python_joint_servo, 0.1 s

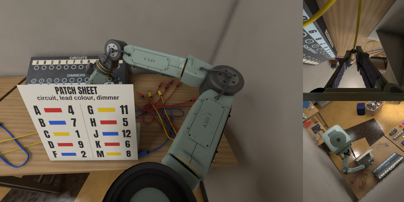R joints 44 102 -79 111 -51 55 142, 641 279 959, -8 71 -70, -98 -17 -6, 14. Torso joints 584. Base. Head -2 47. Camera 236 -3 1313, 68 -2 -73, -4 -100 0
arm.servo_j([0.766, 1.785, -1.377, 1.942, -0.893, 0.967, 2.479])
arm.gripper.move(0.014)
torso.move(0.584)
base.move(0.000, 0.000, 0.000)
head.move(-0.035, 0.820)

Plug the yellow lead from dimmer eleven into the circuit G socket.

arm.servo_j([0.747, 1.754, -1.307, 1.925, -0.892, 1.035, 2.296])
arm.gripper.move(0.000)
